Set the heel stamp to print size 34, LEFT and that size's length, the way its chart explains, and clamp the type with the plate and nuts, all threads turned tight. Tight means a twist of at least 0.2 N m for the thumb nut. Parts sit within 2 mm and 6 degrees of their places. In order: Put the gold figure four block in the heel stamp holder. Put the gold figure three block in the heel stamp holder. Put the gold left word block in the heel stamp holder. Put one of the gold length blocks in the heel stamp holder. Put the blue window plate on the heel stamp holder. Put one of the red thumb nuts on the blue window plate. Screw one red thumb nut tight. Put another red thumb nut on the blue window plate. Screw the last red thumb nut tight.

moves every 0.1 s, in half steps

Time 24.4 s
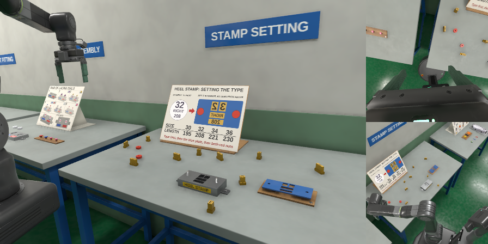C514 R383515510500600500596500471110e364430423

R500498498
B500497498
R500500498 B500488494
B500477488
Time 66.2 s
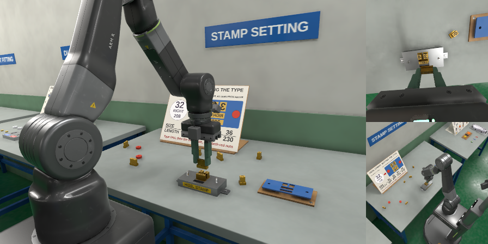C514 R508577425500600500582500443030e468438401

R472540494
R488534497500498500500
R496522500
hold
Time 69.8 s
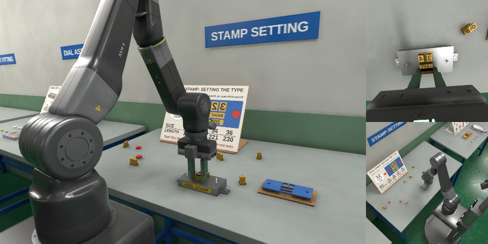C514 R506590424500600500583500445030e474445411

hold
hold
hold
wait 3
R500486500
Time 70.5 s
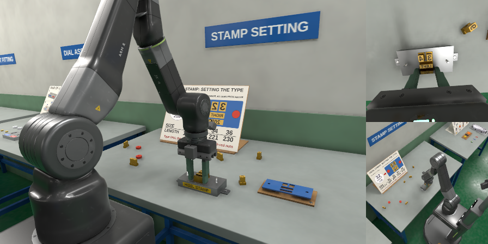C514 R506590424500600500583500445040e474445412

R502470500500500500540
R512460495500508500540
R526460492500518500540
R554466491500532500540
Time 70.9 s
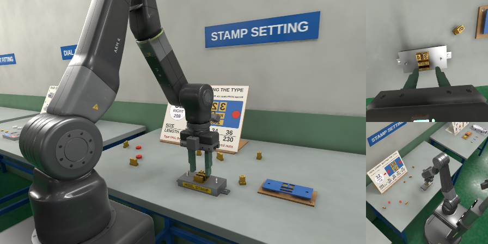C514 R509582424500600500580500439055e471441405

R575476486500546500530
R587486483500558500500
R587492483500564500500
R585494485500568500500
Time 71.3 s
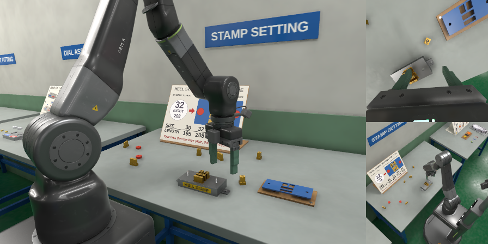C514 R527578420500600500548501412080e480443401

R583496485500570500500
R583498483498568498500
R583500483498568498500
R585500483500568500500
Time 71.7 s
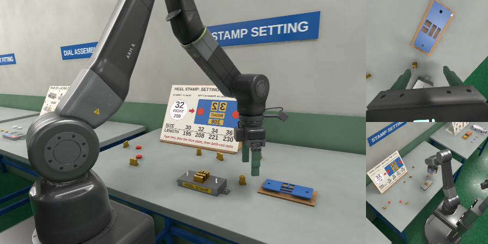C514 R546578417500600500496500400085e490448400

R585502483500564500500
R581506485500556498500
R573510488500546498500
R555518489500534498500
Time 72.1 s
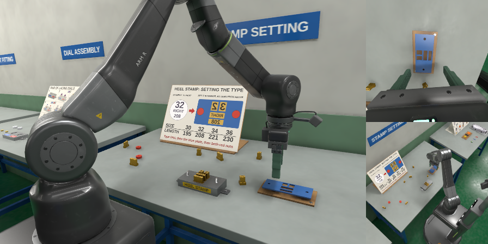C514 R565580414499600500454500411085e501455399

R538524492500522498500
R518524497500510498500
R504520498
R498510498
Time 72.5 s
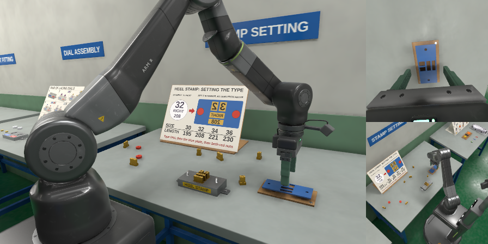C514 R570585413500600500445500417085e507460400

R496502500
hold
hold
hold
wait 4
